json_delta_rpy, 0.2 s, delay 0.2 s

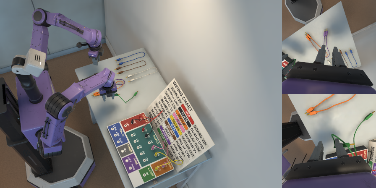R 417 -8 117, 1 1 -100, 100 -1 0, 40. L 408 221 180, 1 1 -100, 54 84 1, 25. Base. Camera 256 -811 1454, 22 49 -84, 95 -32 6

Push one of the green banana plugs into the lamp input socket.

{"right": {"position": {"x": 0.0, "y": 2.1, "z": 0.8}, "rotation": {"roll": 12.9, "pitch": 0.1, "yaw": 0.0}}, "left": {"position": {"x": 34.2, "y": -3.6, "z": 1.2}, "rotation": {"roll": 0.3, "pitch": 0.4, "yaw": -13.7}, "grip": 0.20}}
